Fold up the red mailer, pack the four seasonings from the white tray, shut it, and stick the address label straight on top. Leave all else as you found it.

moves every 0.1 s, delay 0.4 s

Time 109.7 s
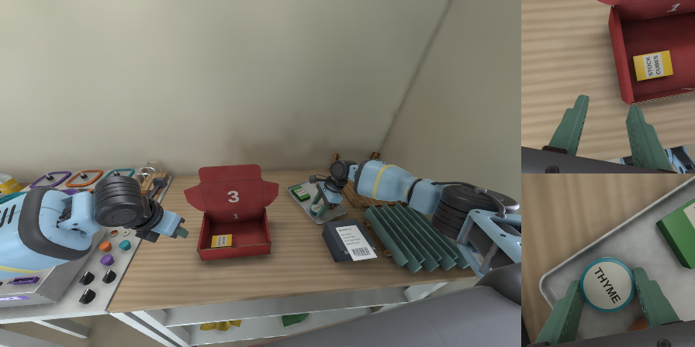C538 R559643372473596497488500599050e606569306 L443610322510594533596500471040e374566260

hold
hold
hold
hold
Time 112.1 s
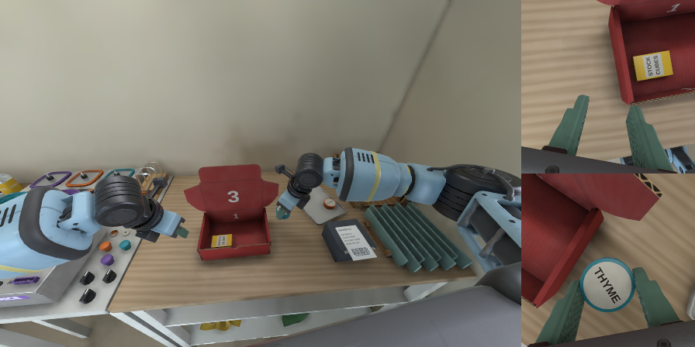C538 R511622349481596520571499570050e597560313 L443610322510594533596500471040e374566260

R440503501500524501500e431505503
R440501501501524501500e429503496
R442503500500524500500e428503490
R461503500500516500500
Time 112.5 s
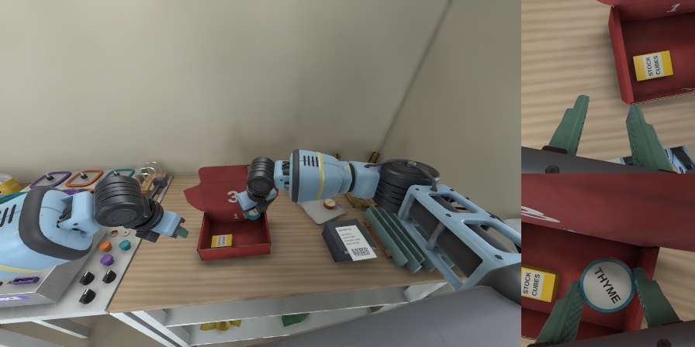C538 R488623349489596524590499543050e569563320 L443610322510594533596500471040e374567260

R485501500
R500499502501501501500
hold
R501502500
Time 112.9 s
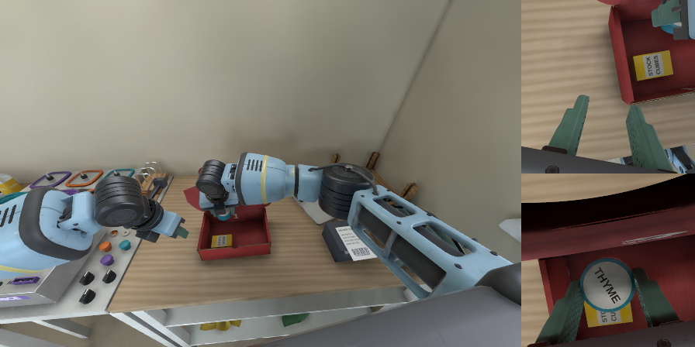C538 R465624349497596526599499513050e541564316 L443610322510594533596500471040e374567260

R499515500
R500533500
R500540499
R500535499
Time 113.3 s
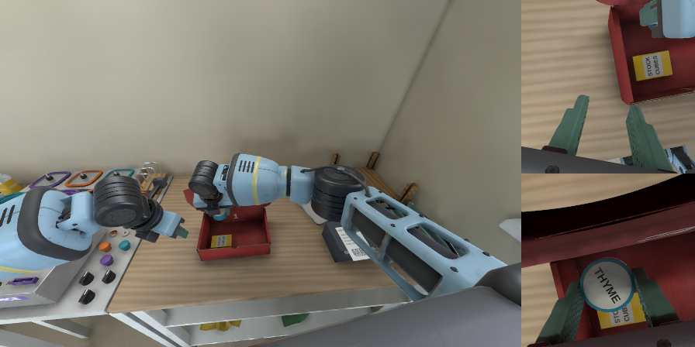C538 R464625349497596527599500512050e541564316 L443610322510594533596500471040e374566260

R500525500
R501517500
R500512500
R500511500500501500508e496502498
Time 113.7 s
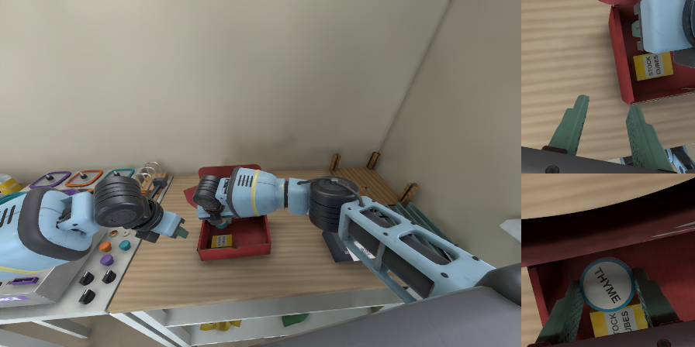C538 R464639349497596527599500512050e539572314 L443610322510594533596500471040e374566260

R500508500
hold
hold
R500498500
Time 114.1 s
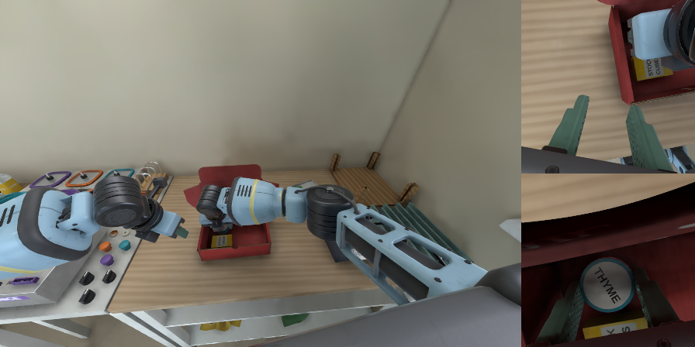C538 R464646349497596527599500511057e538575313 L443610322510594533596500471040e374566260

R500481500
R500459500
R502447500500499500500
R507448499e512472510
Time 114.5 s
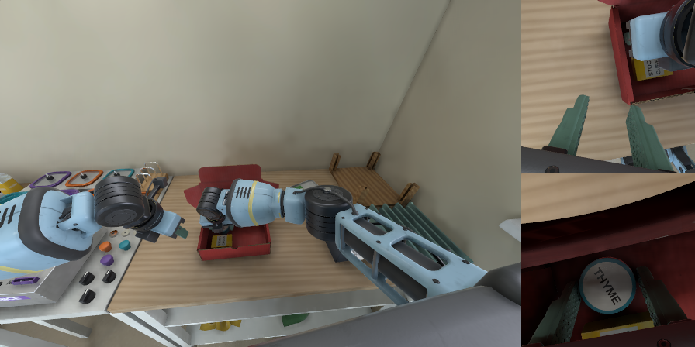C538 R464645349497596527599500511058e538575312 L443610322510594533596500471040e374566260

R526463499500498500500e530478512
R548481499500496500500
R563495499499495500500
R566499498499494500500
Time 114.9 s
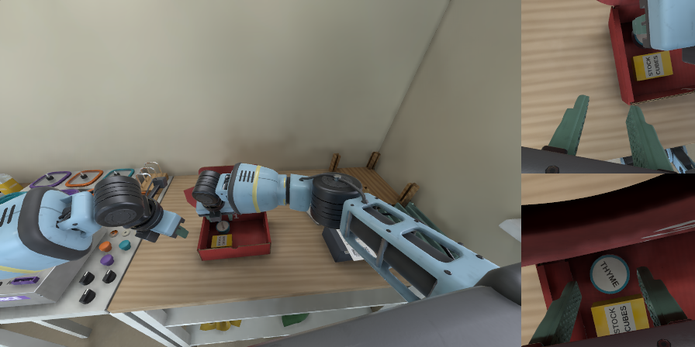C538 R466626349497596527599500512058e542566316 L443610322510594533596500471040e374566260

R566500497500494499500e567496496
R564500497500494499503e565494490
R565500498499495500500e563495484
R566501500499495500500e562496479
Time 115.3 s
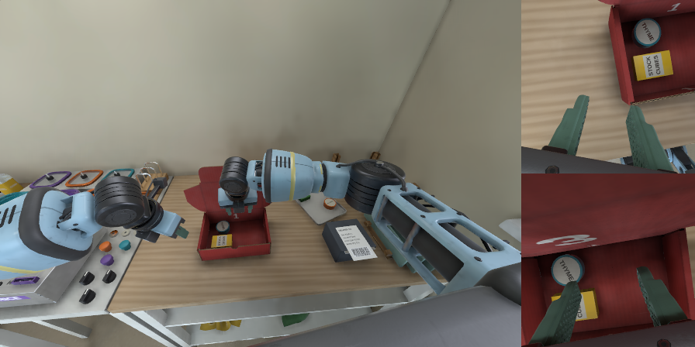C538 R490620349494596527598500519058e568563320 L443610322510594533596500471040e374566260

R564502506500494499500e556496476
R562503514500493499500e548496475
R555504527500493500500e536496479
R548507539499494500500e520498487
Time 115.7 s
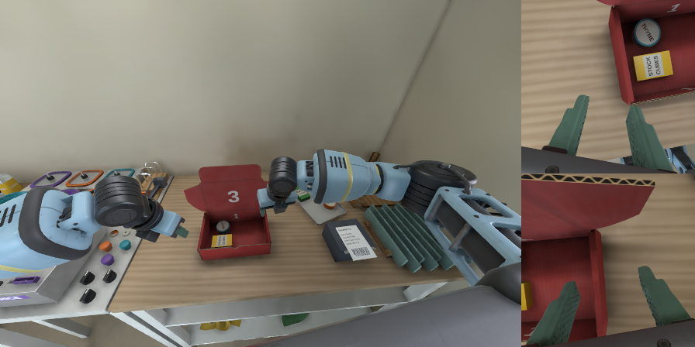C538 R521620349492596527596500528061e596561313 L443610322510594533596500471040e374566260

R536509550500494500500e503501498
R525509557500494500500e488503508
R517510557500494499500e476506515
R512509557501495499500e469506518
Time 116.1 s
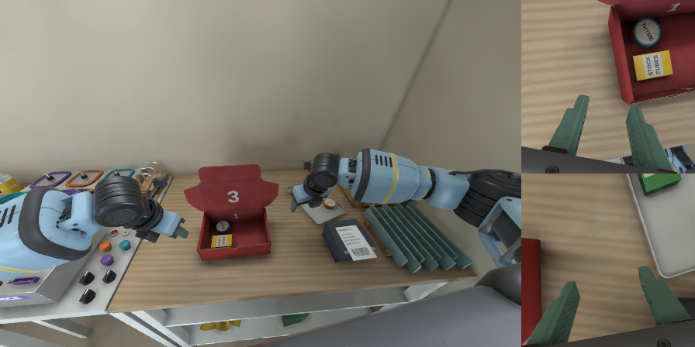C538 R542622359490596525593500537061e612559305 L443610322510594533596500471040e374567260

R507507542501496500500
R503504519
R500500504
hold
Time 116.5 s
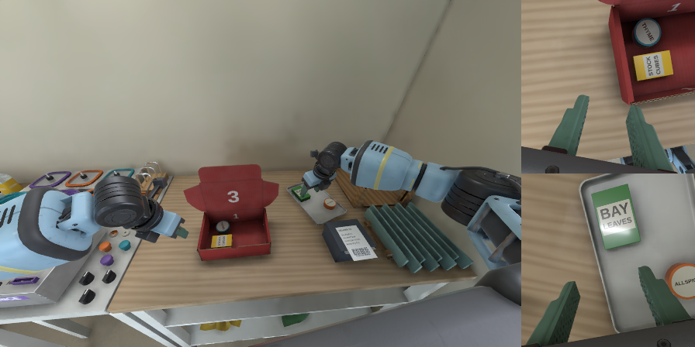C538 R551626384488596524589500545061e604561310 L443610322510594533596500471040e374566260

hold
hold
hold
R499500501
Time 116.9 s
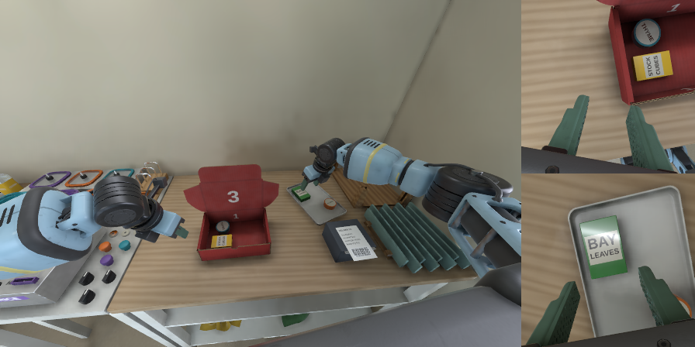C538 R552627389487596525589500546061e600562311 L443610322510594533596500471040e374566260

hold
hold
hold
R494518510
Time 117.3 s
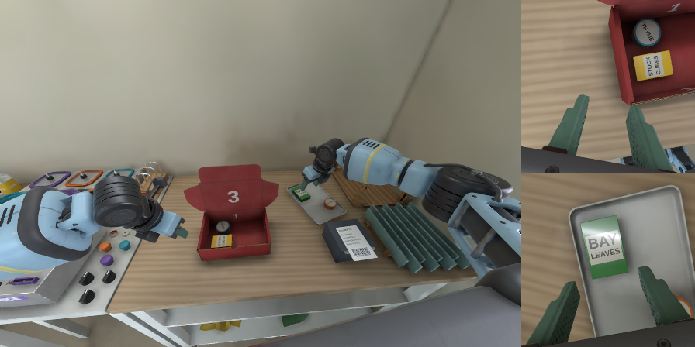C538 R552627389487596525589500546061e600562311 L443610322510594533596500471040e374566260

R489534520500501500500
R489533517
R493521511
R497516506
R498515503
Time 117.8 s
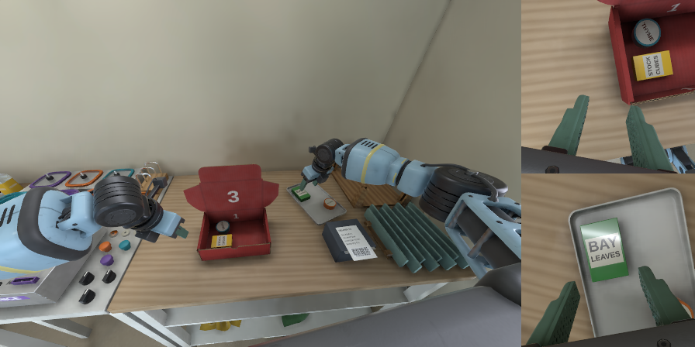C538 R550632392487596524589500546061e593566314 L443610322510594533596500471040e374567261

R499510502
hold
hold
R500499500500500500497
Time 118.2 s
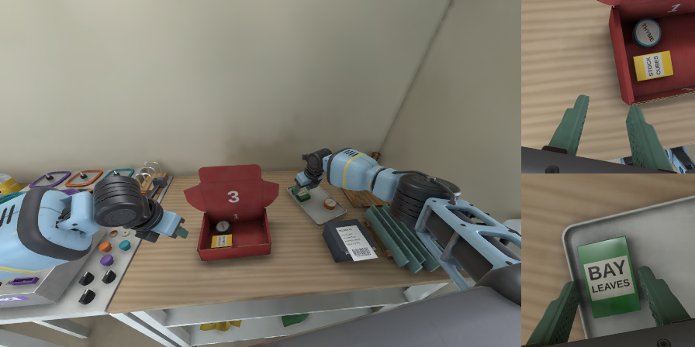C538 R547642396487596525589500545061e586570315 L443610322510594533596500471040e374566260

hold
R500500500500500500497
R500500500500500500497
R500500500500500500497
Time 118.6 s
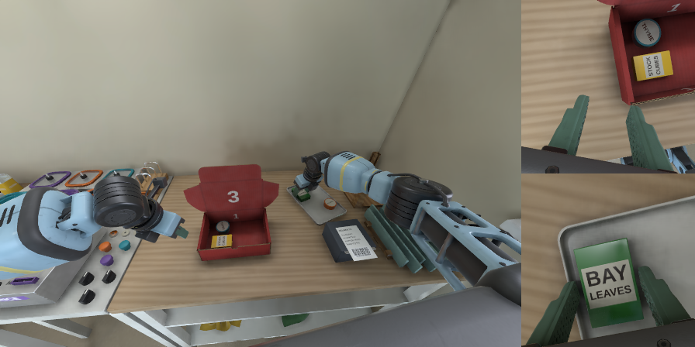C538 R547644396487596525589500545061e585571315 L443610322510594533596500471040e374566260

R500500500500500500497
R500500500500500500497
R500500500500500500497
hold
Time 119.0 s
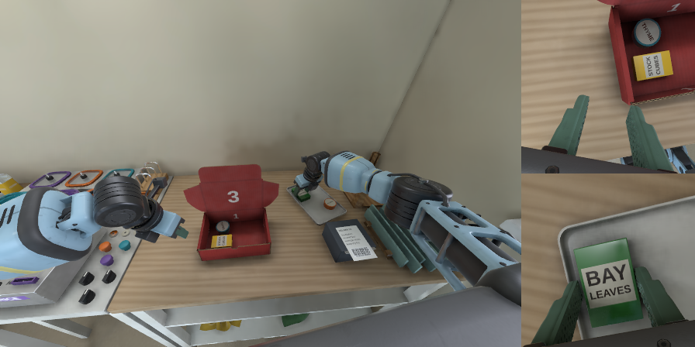C538 R547643396487596525589500545053e585571315 L443610322510594533596500471040e374566260

R500500500500500500497
R500499500500500500497
R500493500500500500497
R500486500
R500482500500500500497
R500484500
R500490500
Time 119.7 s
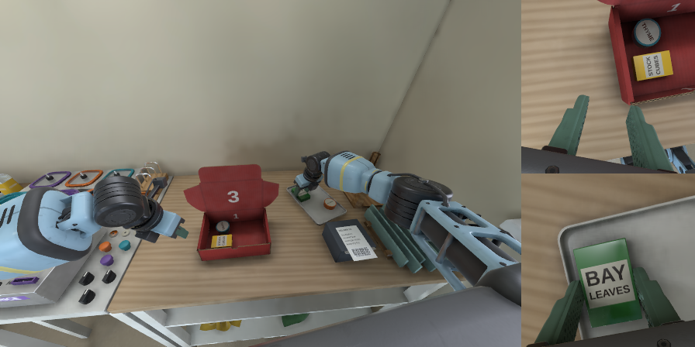C538 R547643396487596525589500545051e586570315 L443610322510594533596500471040e374566260

hold
hold
hold
hold
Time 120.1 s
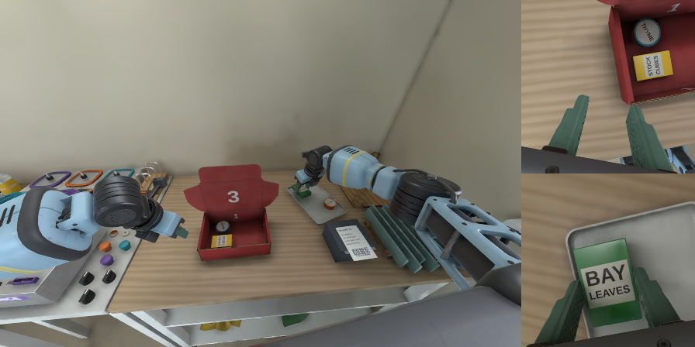C538 R547636397487596525589500545051e588568315 L443610322510594533596500471040e374566260

hold
hold
R501500500
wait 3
R499478497500499500500e508486500
R499458491500496500500e518476498
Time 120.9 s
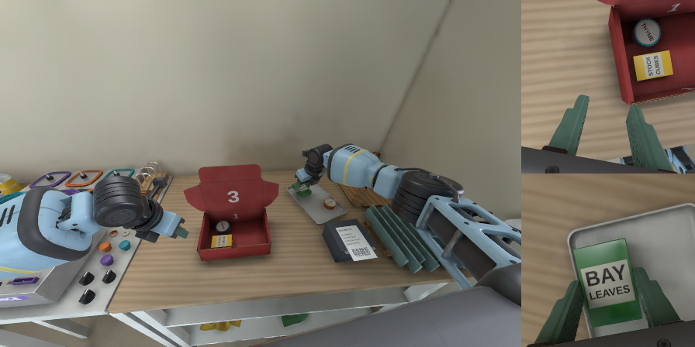C538 R547636396487596525589500545051e588568315 L443610322510594533596500471040e374566260

R498459475500490500500
R496477457499484500500
R495489447500480500500
R493495441500478500500
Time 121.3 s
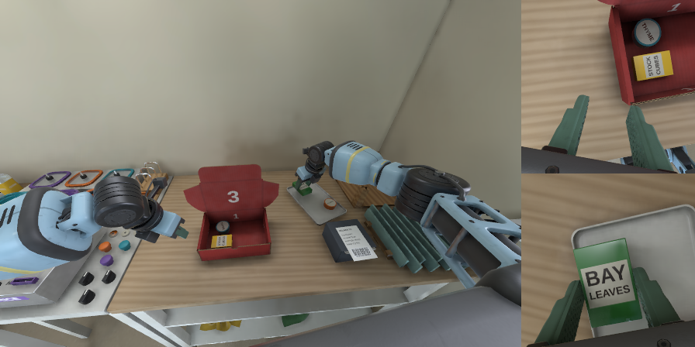C538 R547627395487596525588500548051e592562315 L443610322510594533596500471040e374566260

R488499438499476500500e530496481
R481500440499474500500
R470501445500473500500
R459503452499473500500
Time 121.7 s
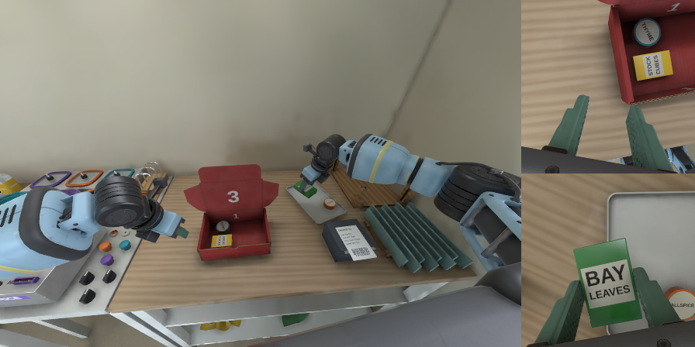C538 R545620373481596520571500570051e609560307 L443610322510594533596500471040e374566260

R449503463499474500500
R443503473499476500500e466503522
R440503481500479500500e458502524
R439502486500481500500e452504523
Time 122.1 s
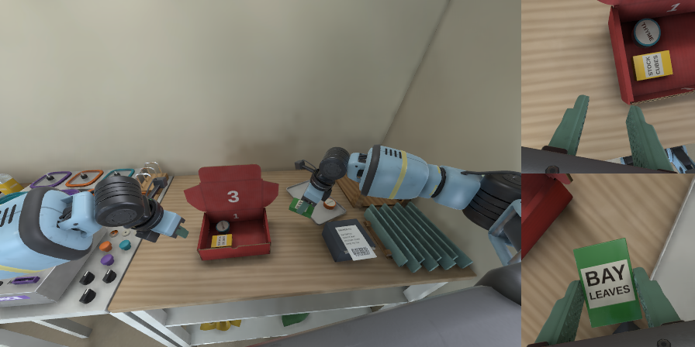C538 R533620350475596511539500592051e613560304 L442610322510594533596500471040e374566261

R439502488500481500500e448505520
R441503488500481500500e447505516
R460502492500488500500e464503509
R485501497
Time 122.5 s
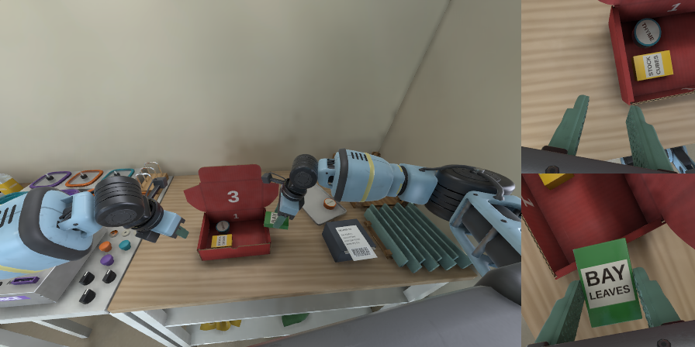C538 R508621340473596502507500600051e595561314 L443610322510594533596500471040e374566260

R499500500500500501500
R502499500500500501500
hold
R500501500
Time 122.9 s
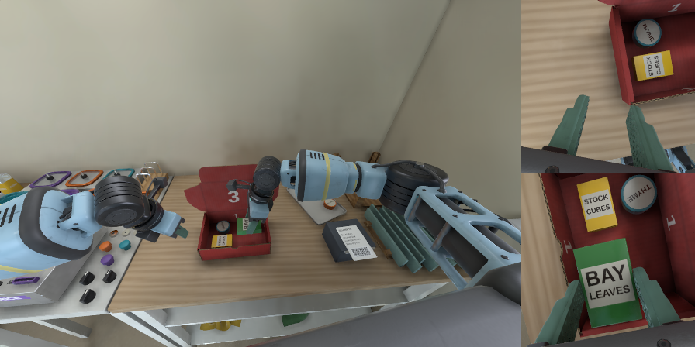C538 R491622336473596497489500599051e580563318 L443610322510594533596500471040e374566260

R500515501
R502533501
R502540500
R501535500
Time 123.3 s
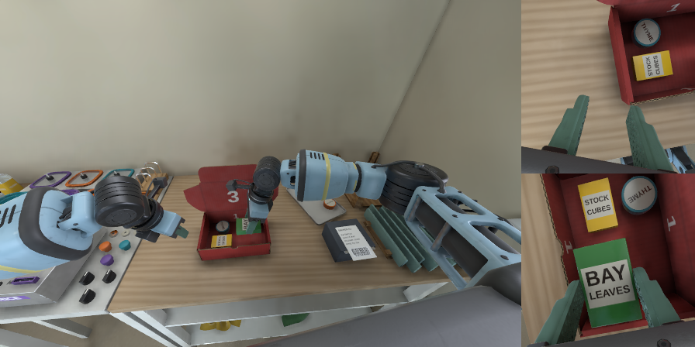C538 R491622336473596497489500599051e580563318 L443610322510594533596500471040e374566260

R500525500
R500517500
R501512500
R501511500500500500508e498502500
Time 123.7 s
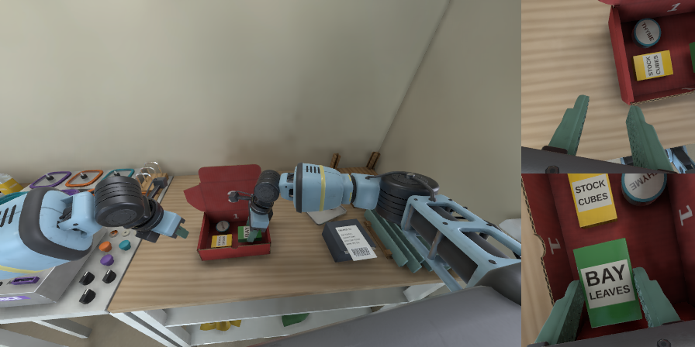C538 R491637337473596497489500599051e579571317 L443610322510594533596500471040e374566260

R500508500
hold
hold
R500498500
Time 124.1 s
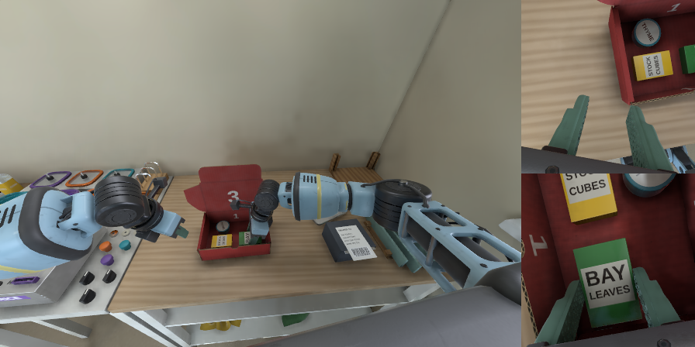C538 R491644337473596497489500599057e578573316 L443610322510594533596500471040e374566260

R500481500
R500458500
R502447501500502500500
R506448500500504500500
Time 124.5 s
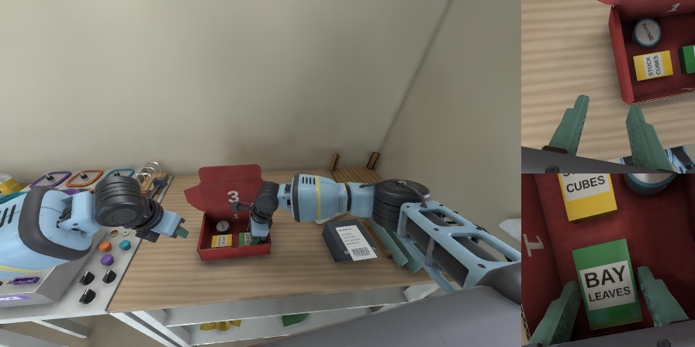C538 R491643336473596496489500599059e578573316 L443610322510594533596500471040e374566260

R519464503500514500500e521478499
R534483507500526500503
R544495509500533500500
R546499509499534500500
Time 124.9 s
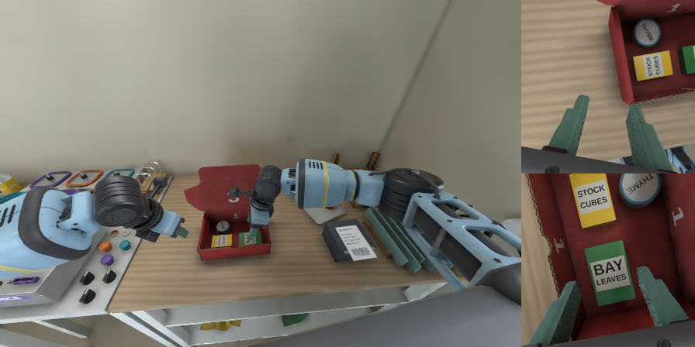C538 R492624337472596498492500600059e582564318 L443610322510594533596500471040e374566260

R545501509499534500500
R544501509500534500500
R544501511500534500500
R544502512500534500500e525496485
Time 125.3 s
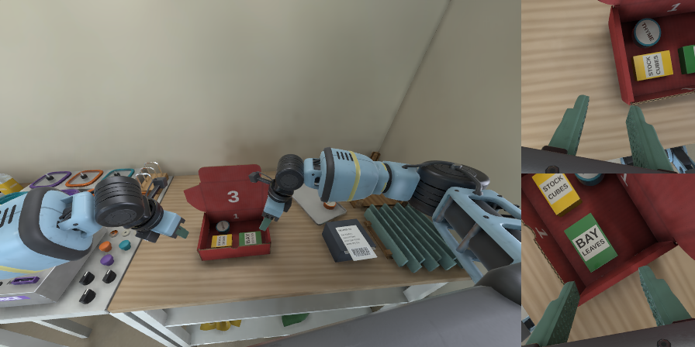C538 R509619340474596510536500593062e597560313 L443610322510594533596500471040e374566260

R543503514500534500500
R541503516500534500503
R540504518500534500500
R539505520500533500500
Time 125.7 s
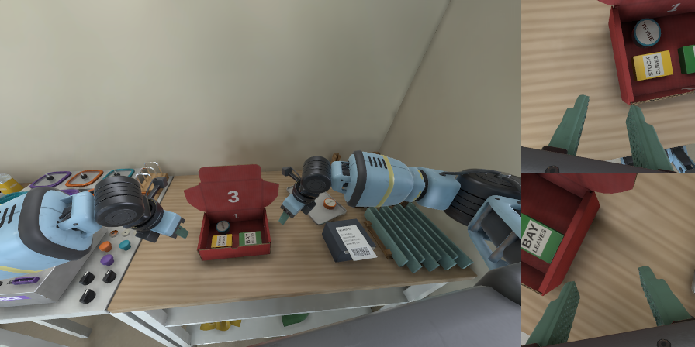C538 R531620346484596522581500558062e610560306 L443610322510594533596500471040e374566260

R538506522500534500500
R537506524500534500500e501499499
R535507526500534500500
R534507528500534500503
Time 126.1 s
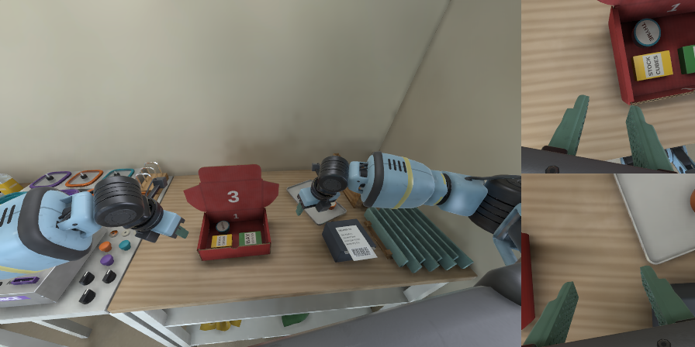C538 R547622353495596527598500517065e617560301 L443610322510594533596500471040e374566260

R532509529500533500500
R530509530500532499500
R520506521500522499500
R508502508
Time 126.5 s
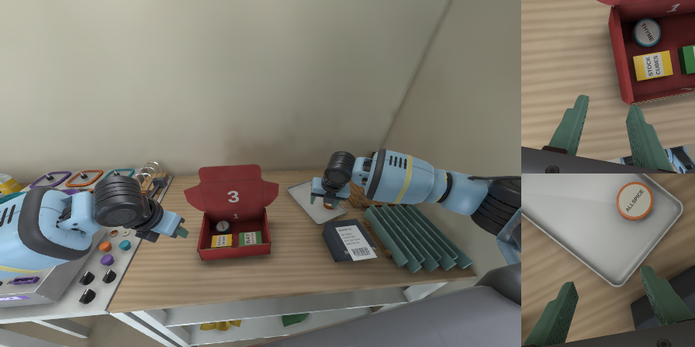C538 R562625364509596526594500466068e616561301 L443610322510594533596500471040e374566260

R501499501501501500500
hold
R500501500
R506516508
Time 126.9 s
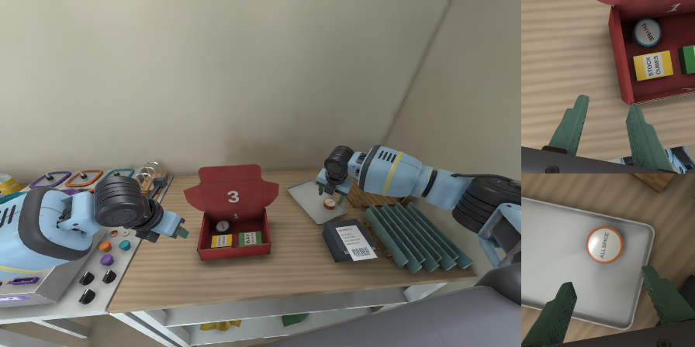C538 R571627373517596521578499438068e612563304 L443610322510594533596500471040e374566260

R513533517e491510504
R513536516
R508526511
R505520506
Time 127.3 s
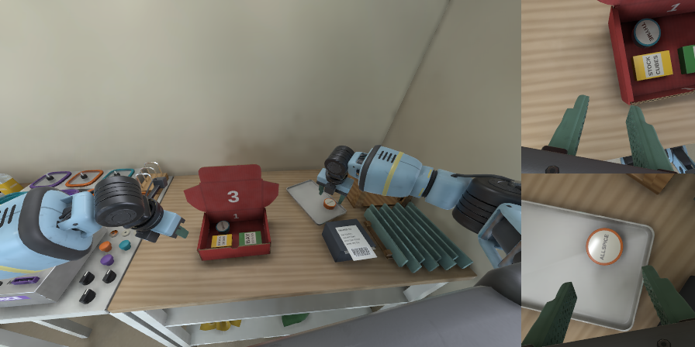C538 R572630375517596522578500438068e611564305 L443610322510594533596500471040e374566261

R503516504
R502511502
hold
hold
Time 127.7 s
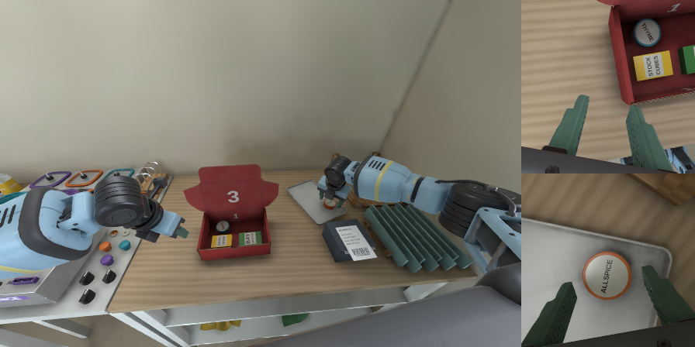C538 R576643380517596522578500438068e607568306 L443610322510594533596500471040e374566260

R500500500500500500497
hold
R500500500500500500497
hold
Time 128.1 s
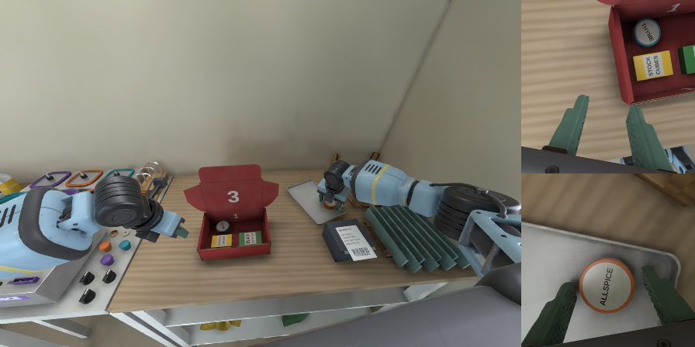C538 R576645380517596522578500438068e607570306 L443610322510594533596500471040e374566260

R500499500500500500497
hold
R500500500500500500497
hold
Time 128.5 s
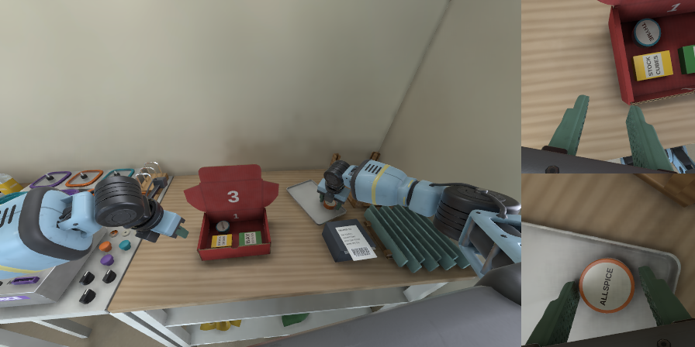C538 R577645380517596522578500438062e607570306 L443610322510594533596500471040e374566260

R500500500500500500497
hold
R500500500500500500497
hold
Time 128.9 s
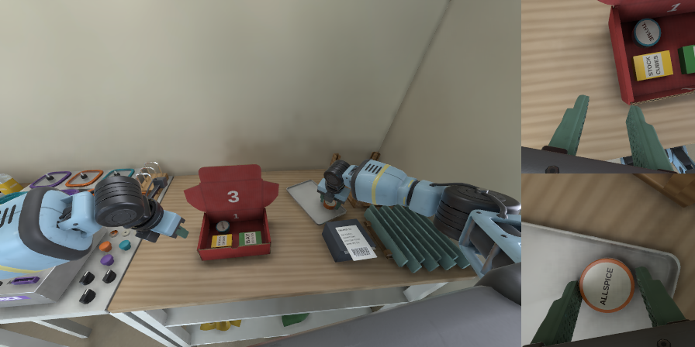C538 R577645380517596522578500438056e607570306 L443610322510594533596500471040e374566260

R500500500500500500497
hold
R500500500500500500497
R500494500
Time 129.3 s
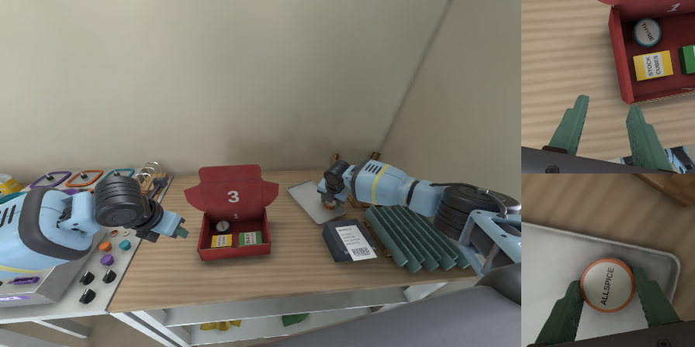C538 R577645380517596522578500438050e607570306 L443610322510594533596500471040e374566260

R500487500500500500497
R500483500
R500483500
R500489500
hold
R500500500
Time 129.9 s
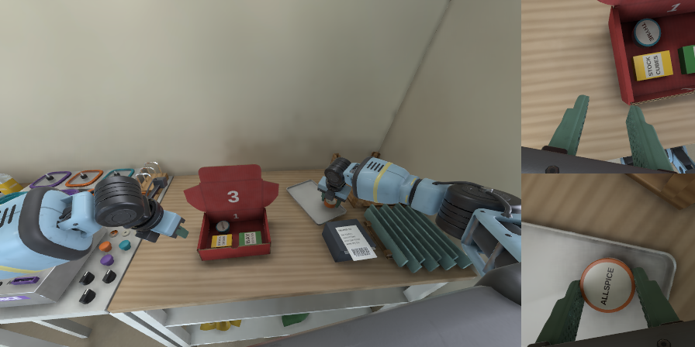C538 R577640380517596522578500438050e608568306 L443610322510594533596500471040e374566260

hold
R500498500
R498482498500499500500
R495462495500498500500e508481499
R484459483500494500500
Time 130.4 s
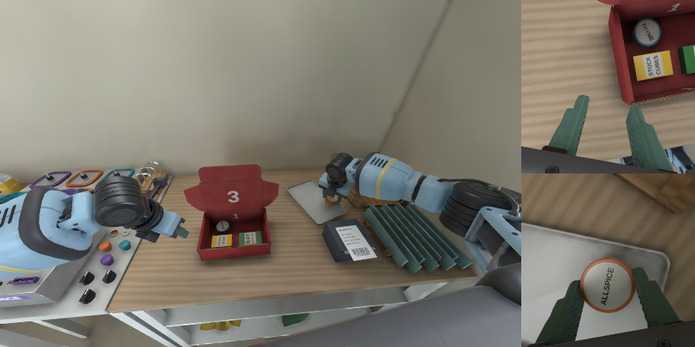C538 R577638380517596522578500438050e608567306 L443610322510594533596500471040e374566260

R471471468500490500500
R462485458499487500500
R458492456499485500500
R453498459500484500500
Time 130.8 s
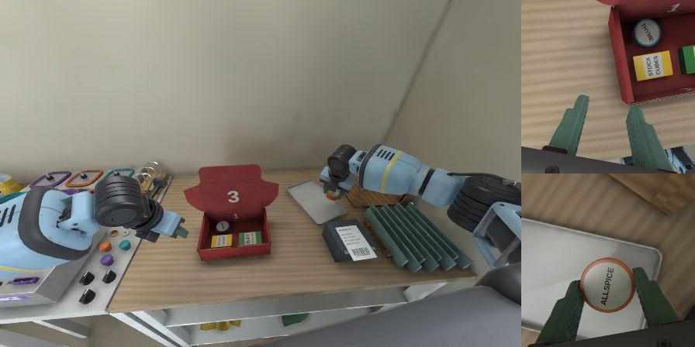C538 R573625377516596523581500441050e612561305 L443610322510594533596500471040e374566260

R447500465500484500500e487501510
R442501473499484500500e475501517
R438502482499484500500e466504521
R436503490499485500500e458506522
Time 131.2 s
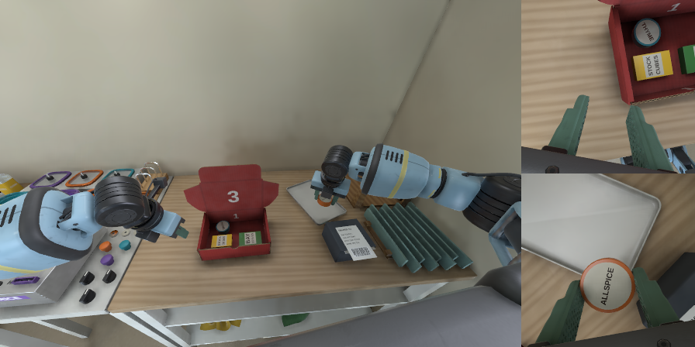C538 R553621357510596526593500463050e614561303 L443610322510594533596500471040e374566260

R437505497500486500500e453506522
R436504503500486500500e450504519
R437505505500486500500e448505516
R436503506500487501500e447504512
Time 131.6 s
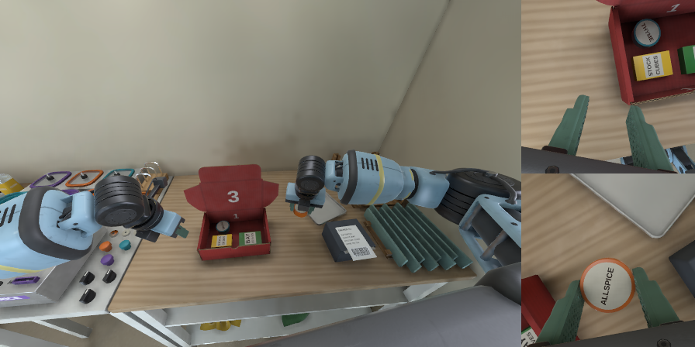C538 R529622350505596527599499483050e600562312 L443610322510594533596500471040e374567260

R438504505500488501500e447503508
R458502504500491500500
R484501502
hold
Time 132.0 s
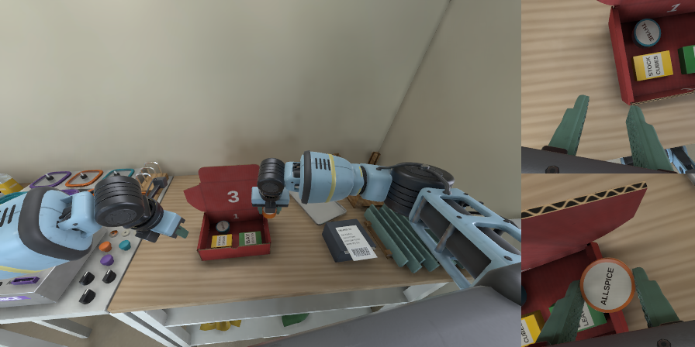C538 R502623351500596527600499504050e577564319 L443610322510594533596500471040e374566260

hold
hold
hold
R500518499
